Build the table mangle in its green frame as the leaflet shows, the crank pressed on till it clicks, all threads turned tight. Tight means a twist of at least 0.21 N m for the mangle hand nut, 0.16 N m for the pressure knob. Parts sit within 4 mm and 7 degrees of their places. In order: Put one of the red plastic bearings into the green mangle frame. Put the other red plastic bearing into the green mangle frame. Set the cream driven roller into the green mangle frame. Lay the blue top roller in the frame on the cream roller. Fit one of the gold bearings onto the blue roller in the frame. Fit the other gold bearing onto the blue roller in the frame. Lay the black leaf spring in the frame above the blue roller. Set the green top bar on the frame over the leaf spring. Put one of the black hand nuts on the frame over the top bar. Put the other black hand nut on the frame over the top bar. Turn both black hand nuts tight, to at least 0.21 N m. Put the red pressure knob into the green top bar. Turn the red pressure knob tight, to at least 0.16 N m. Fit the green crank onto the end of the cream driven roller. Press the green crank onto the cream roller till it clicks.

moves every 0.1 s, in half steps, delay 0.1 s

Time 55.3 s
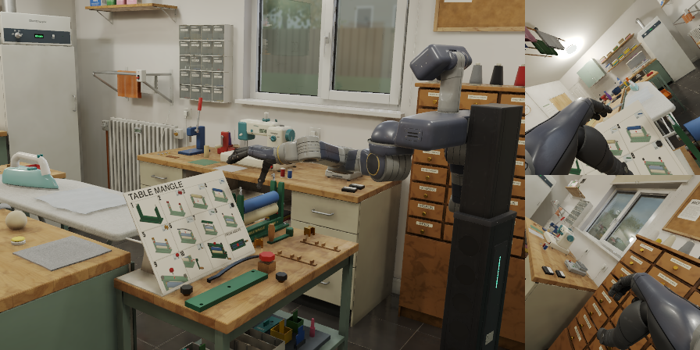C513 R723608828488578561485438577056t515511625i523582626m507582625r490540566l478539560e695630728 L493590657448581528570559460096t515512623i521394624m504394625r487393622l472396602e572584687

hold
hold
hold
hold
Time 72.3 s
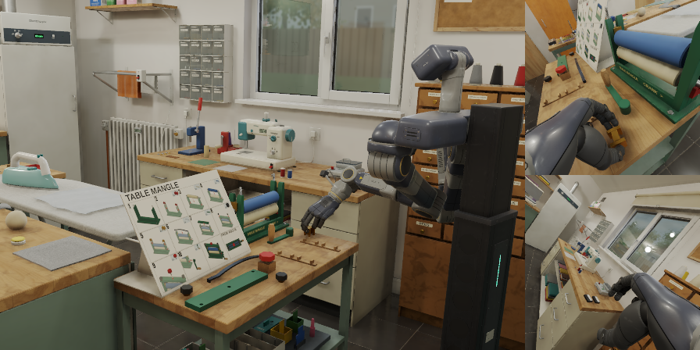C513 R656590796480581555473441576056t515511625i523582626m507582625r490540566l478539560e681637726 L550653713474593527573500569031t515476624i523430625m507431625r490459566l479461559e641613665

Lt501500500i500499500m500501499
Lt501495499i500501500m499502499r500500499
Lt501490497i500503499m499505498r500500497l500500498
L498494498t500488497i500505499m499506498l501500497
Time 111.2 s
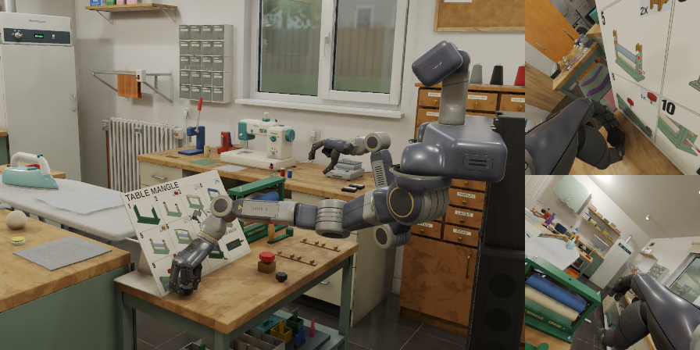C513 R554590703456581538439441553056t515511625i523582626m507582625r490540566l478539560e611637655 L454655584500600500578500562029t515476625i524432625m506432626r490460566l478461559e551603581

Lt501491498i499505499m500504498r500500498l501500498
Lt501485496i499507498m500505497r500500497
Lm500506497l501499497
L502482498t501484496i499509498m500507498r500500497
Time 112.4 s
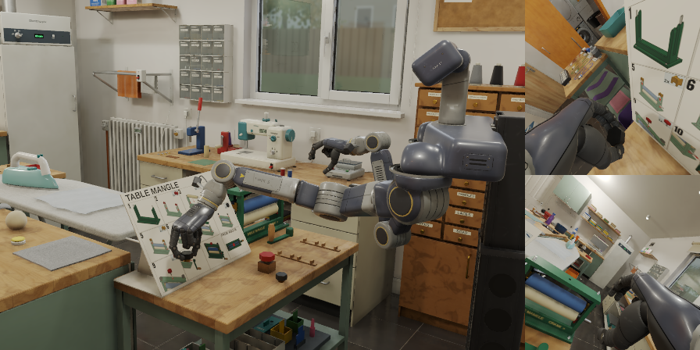C513 R554590703456581538439441553056t515511625i523582626m507582625r490540566l478539560e611637655 L454630584500600500578500562025t515474624i524434625m506434625r490459558l479459552e551592585

hold
hold
Lr499498499
hold
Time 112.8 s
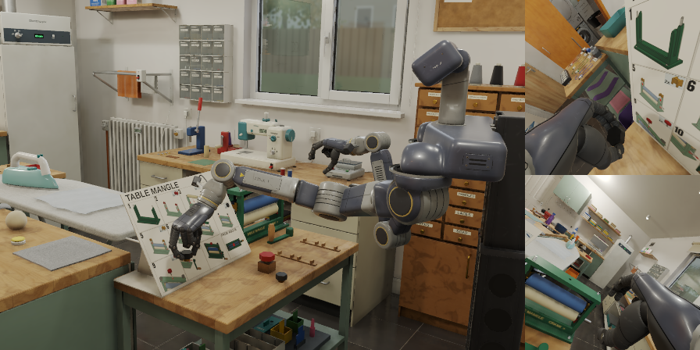C513 R554590703456581538439441553056t515511625i523582626m507582625r490540566l478539560e611637655 L453630584500600500578500562025t515474624i524434625m507434625r490457556l478458551e551592585

hold
L501500496
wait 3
R491514468502490498500t500505500i500496500m500495500 L515482472501512504500
R479530438505480497500 L529464446499524508500
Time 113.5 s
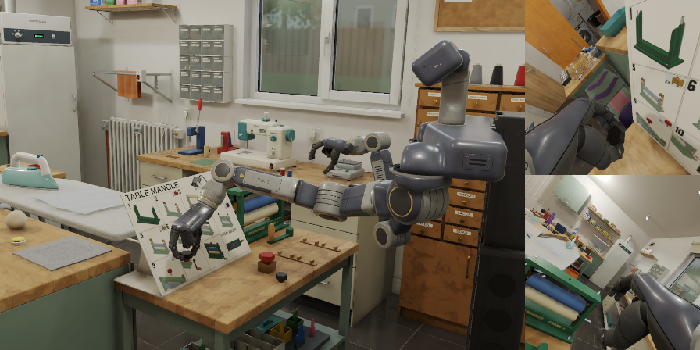C513 R554590703456581538439441553056t515511625i523582626m507582625r490540566l478539560e611637655 L453630584500600500578500562025t515474624i524434625m507434625r490457556l478458551e551592585

R474538419507476497500t500505500i500495500m500495500 L537452431498530512500
R473542413507474495500t500504500i500495500m500496500 L540450427498532514500e548508518
R471546413505472495500t500505499i500497499 L538452423498532514500
R469546414505472495500t500502500i500498500 L538452425496532512500
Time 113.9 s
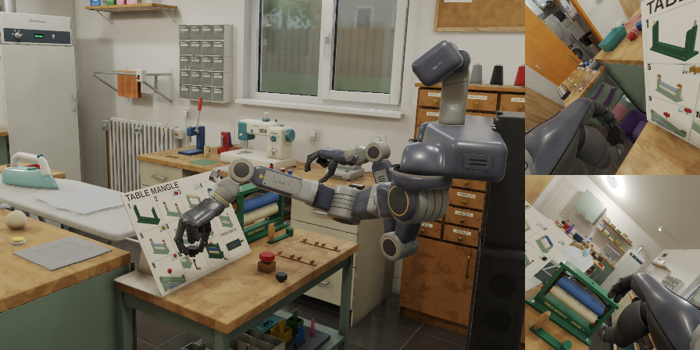C513 R549598688452581534429441540045t515516625i523577626m507577625r490540566l478539560e615643643 L460621571492600500589507545025t515474624i524434625m507434625r490457556l478458551e562596589

R467546412505472495500t500506499i500496499m500497499l500500499 L538452425496532512500
R469546412503472492500t500499500i501500500m499500500l501500500 L538450425496534512500
R469544412504472488500t500499500 L538452425496534512500
R469544414502472486500 L538452425498534512500
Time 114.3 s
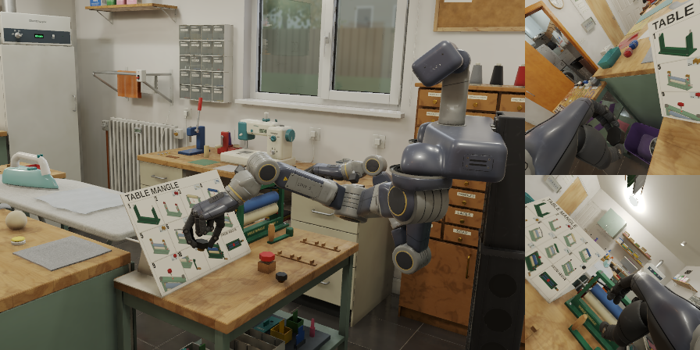C513 R541609669450582527420444522037t515521624i524573625m506574625r490540566l479539559e621647628 L468610555483599501596516522025t515474624i524434625m507434625r490457556l478458551e565594591

R467546414500472484500i500501500 L538452425498532512500
R467546414499472482500m501500500 L538452425496532514500e442464485
R469544416497472479500 L536452425496534514500
R470542420497472477500 L536454427498534512500
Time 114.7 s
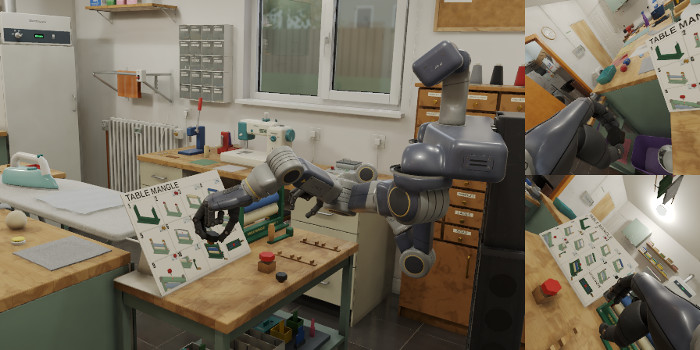C513 R534619650455588517411454503041t515519624i524575625m506575625r490540566l479539560e623647624 L476600539474596504597526498025t515474624i524434625m507434625r490457556l478458551e556589589

R470540422496474475500 L533458434498530510500
R469538424496476473500 L529464446497524508500
R469536426496476473500 L517478466497514506500
R471536429496476473500 L508492489500506502500
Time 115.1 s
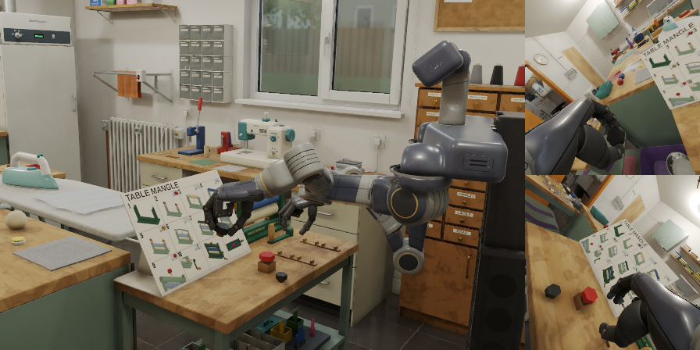C513 R528629633470595508405472486041t515519624i524575625m507575625r490540566l479539560e617646631 L482591526468594509591534476025t515474624i524434625m507434625r490457556l478458551e538579579

R473536429496478473500
R473536429496478473500e444480532
R474534433496478475500
R476530444497482479500 L502500498
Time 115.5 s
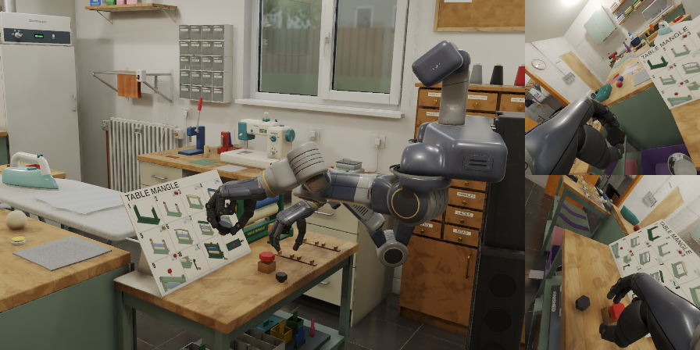C513 R522637617490600502405491470041t515519624i524575625m507575625r490540566l479539560e604642638 L483590524467594509590534474025t515474624i524434625m507434625r490457556l478458551e536578578

R487518466498490490500
R498504488498496498500
hold
hold
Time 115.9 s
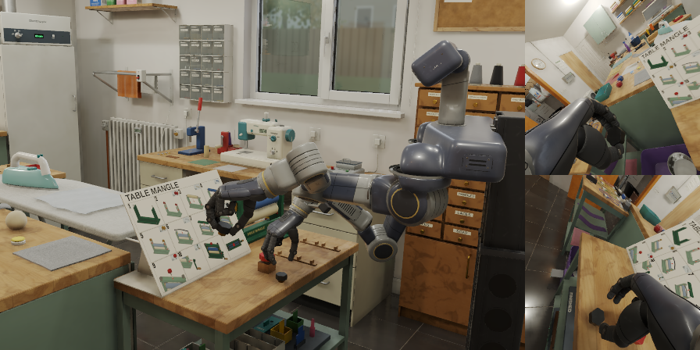C513 R519642608500600500408500462041t515519624i524575625m507575625r490540566l479539560e598640639 L483590524467594510590534474025t515474624i524434625m507434625r490457556l478458551e536578578

hold
hold
L500500500
hold
